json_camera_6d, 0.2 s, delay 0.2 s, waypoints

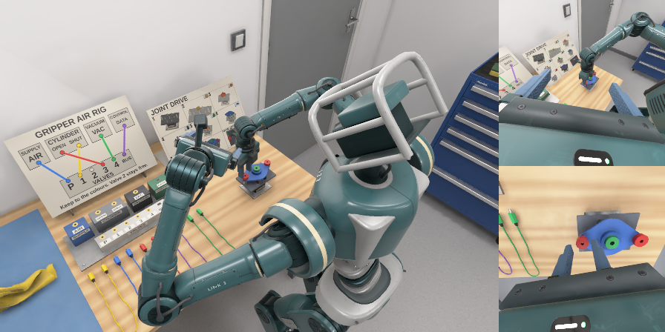R -16 20 1221, -2 70 72, 61 -56 56, 35. L -83 -53 798, 16 -32 93, 93 36 -4, 110. Base. Camera 1818, 2 -70 -71
{"right": {"position": [-0.016, 0.020, 1.221], "rotation": [-0.789, -0.450, 0.419, 0.615, -0.559, 0.556], "gripper": 0.035}, "left": {"position": [-0.083, -0.053, 0.798], "rotation": [0.321, -0.876, -0.359, 0.934, 0.357, -0.035], "gripper": 0.110}, "base": [0.000, 0.000, 0.000]}

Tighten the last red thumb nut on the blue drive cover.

{"right": {"position": [-0.017, 0.025, 1.226], "rotation": [-0.777, -0.459, 0.431, 0.630, -0.549, 0.550], "gripper": 0.035}, "left": {"position": [-0.083, -0.052, 0.798], "rotation": [0.321, -0.876, -0.359, 0.934, 0.357, -0.035], "gripper": 0.110}, "base": [0.000, 0.000, 0.000]}
